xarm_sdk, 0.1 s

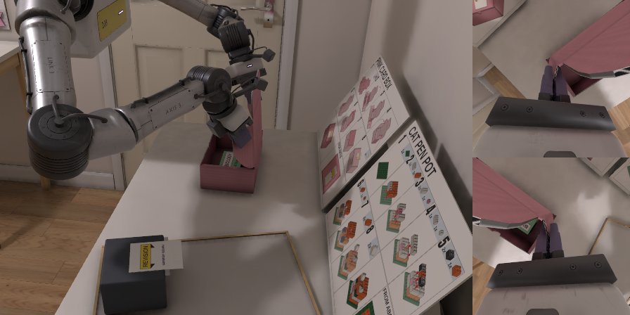R 461 -243 960, 40 30 -87, 68 -73 6, 2. L 470 -6 962, 38 -33 -87, -73 -68 -6, 2. Base. Camera 547 -1199 1473, -9 86 -51, 99 12 3
right.set_servo_cartesian([461.2, -243.1, 960.2, 176.0, -29.8, 44.9])
right.set_gripper_position(21)
left.set_servo_cartesian([469.6, -5.8, 961.7, -175.9, -29.8, -49.0])
left.set_gripper_position(21)
base.move(0.0, 0.0, 0.0)

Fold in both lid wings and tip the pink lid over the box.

right.set_servo_cartesian([454.5, -237.9, 957.9, 175.2, -32.4, 33.4])
right.set_gripper_position(32)
left.set_servo_cartesian([462.1, -10.2, 959.4, -175.4, -32.3, -37.3])
left.set_gripper_position(32)
base.move(-0.1, 0.0, 0.0)
